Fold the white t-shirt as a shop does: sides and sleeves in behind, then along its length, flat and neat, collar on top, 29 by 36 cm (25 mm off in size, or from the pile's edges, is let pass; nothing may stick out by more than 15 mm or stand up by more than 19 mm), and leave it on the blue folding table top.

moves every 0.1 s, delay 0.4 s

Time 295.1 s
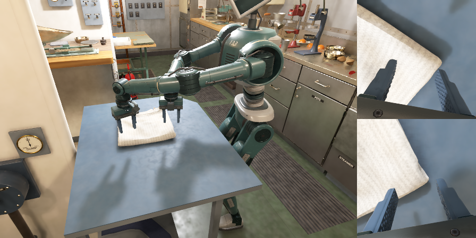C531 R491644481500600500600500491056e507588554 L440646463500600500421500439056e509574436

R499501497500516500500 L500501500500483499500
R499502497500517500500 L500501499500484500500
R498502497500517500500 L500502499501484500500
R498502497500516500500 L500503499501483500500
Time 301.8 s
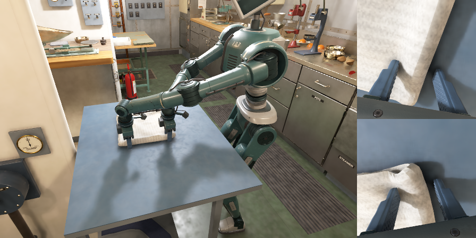C531 R486664476496599514527514405050e516597537 L440666463496599514528514405050e511587438

hold
R499503500
hold
hold
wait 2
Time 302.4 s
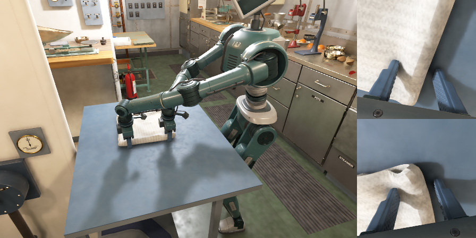C531 R486665476496599514528514405050e517597536 L440666463496599513528514405050e510587438

R499503501500500500496 L500504500500500500496
R499502502 L500504501
R499502502499500499495 L499504502500500500492
R499503502 L499504503
R499503501499500500496 L499503503500500500490
R499502502 L500503501
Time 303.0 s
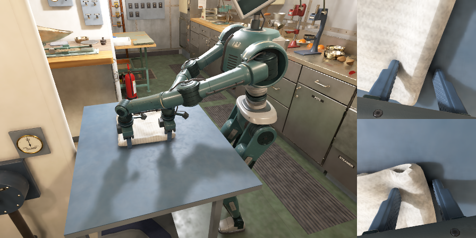C531 R486665476495599514528515405046e517597537 L440666463496599513528514405050e511587438

R499502502499500500496 L500503501500500499496
R499503502 L500503502
R499503502500501499496 L500504502499500500496
R499503503
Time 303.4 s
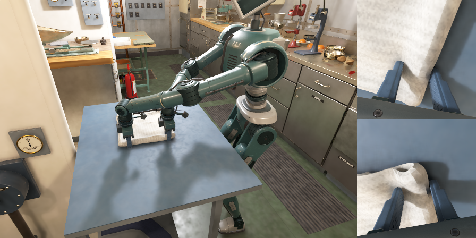C531 R486665477496599514528515405038e516597538 L439666464495599514528515405038e510587439

R499502502499500500495 L500504501499500499495
R499502503 L499504502
R499503503500500500496 L500504502500500500496
L500503502
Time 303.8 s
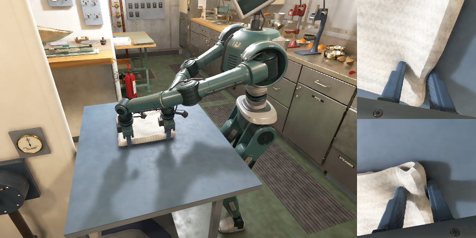C531 R485664478496599514527514405031e516597539 L439666465495599514528515405031e510587440

R499503502500500500495 L500504501500500499495
R499502503 L500504502
R498503504500500499490 L500504502499500500491
R498503504500500499490 L500504503499500500491
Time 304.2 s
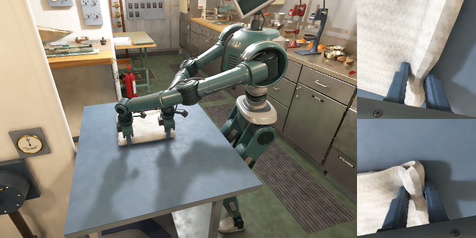C531 R485664479496599514527514405023e515597540 L439666466495599514528515405023e510587441

R498503504500500500494 L500504503499500499494
R498503504500500500494 L500504502500500499494
R499504503500501500495 L500504501500501500495
R499504501500501500495 L500505500500500500495
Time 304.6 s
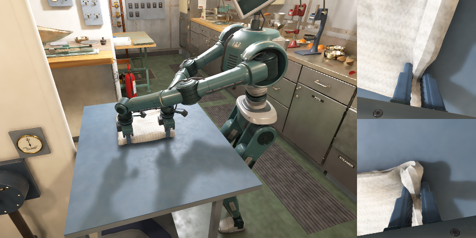C531 R485664480496599513528514405012e514597541 L439666467495599514528514405013e510587442

L501505500500500499500
R499503500 L501504500
hold
hold
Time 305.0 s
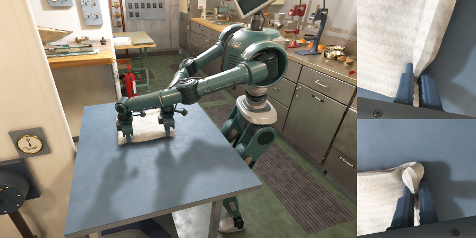C531 R485664481496599513527514405008e514597542 L438665468495599514528514405008e510587443

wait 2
R499500500 L501501500
R499495501 L501497500
R499490501 L501491500
R499485501500500500500 L500485500
R500480501 L500480500
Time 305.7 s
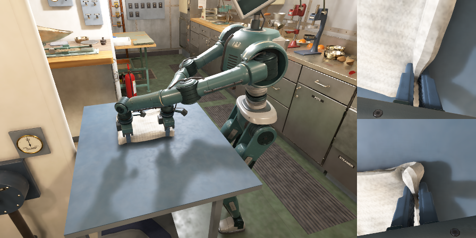C531 R485663481496599513527514405008e514597542 L438665468496599514528515405008e510586443

R500478501 L500476500
R500477501 L500476500
R500477501 L500476500499500500500
R500477501 L501476501
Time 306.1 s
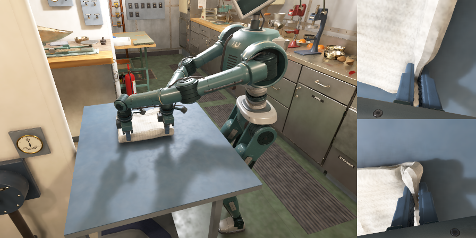C531 R484658481496599513527514405008e512594544 L438660468496599514528514405008e509583439

R500476501 L500476501
R500476501499500500500 L500476500499500499500
R500477501 L500477501
R500477500499500499500 L501477502
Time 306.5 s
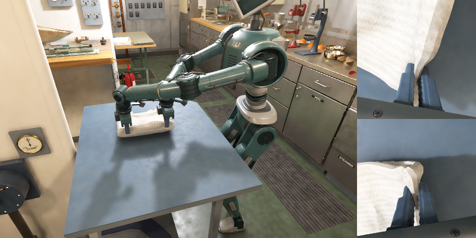C531 R484648481496599513527514405008e510590546 L439650468496599513528513405008e509576435

R501477500 L501477501
R501477501e495481504 L500476500499500500500
R500477501499500500500 L501476501
R500476501e496481504 L501477501499501499500
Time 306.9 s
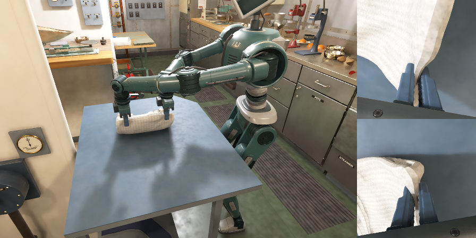C531 R484637482496599512528513405008e508585547 L438639468497599512528512405008e509571434

R501477501e496478502 L501477501
R501477500499500500500e497478504 L501476501499500500500
R501477500e498479504 L501476501
R501477501499500499500e498480502 L501477500499500500500
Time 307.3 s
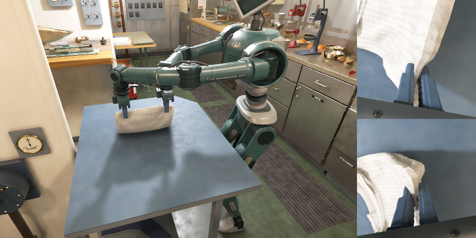C531 R485626482497599511528511405008e506577549 L439628469497599510528511405008e509565433

R501477501498500499500 L501478500498500499500
R501476500498500499500e500480505 L501476500498500499500
R502476500498500499500e500480503 L502476501498500499500
R502477500498500499500e500486502 L502477501498500499500
